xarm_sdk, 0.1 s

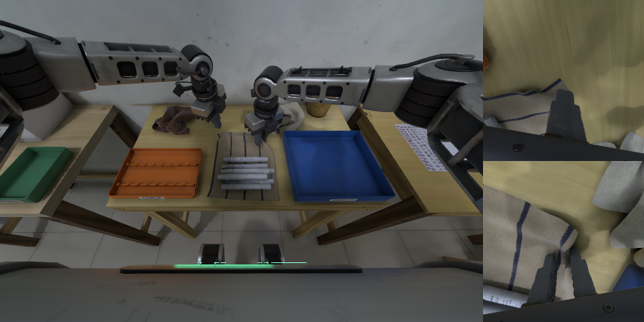R 484 -68 14, 0 0 -100, 52 -85 0, 18. L 526 82 50, 9 -11 -99, 90 -43 12, 0. Base. Head 0 56. Camera 111 0 441, 56 0 -83, 0 -100 0
right.set_servo_cartesian([483.6, -67.6, 13.8, -179.9, -0.2, 31.5])
right.set_gripper_position(139)
left.set_servo_cartesian([526.3, 82.2, 49.6, 172.8, 3.5, 64.1])
left.set_gripper_position(0)
base.move(0.0, 0.0, 0.0)
head.move(-0.1, 56.1)

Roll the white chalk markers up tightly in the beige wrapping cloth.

right.set_servo_cartesian([483.8, -67.7, 13.9, -179.9, -0.2, 31.5])
right.set_gripper_position(116)
head.move(-0.2, 56.0)
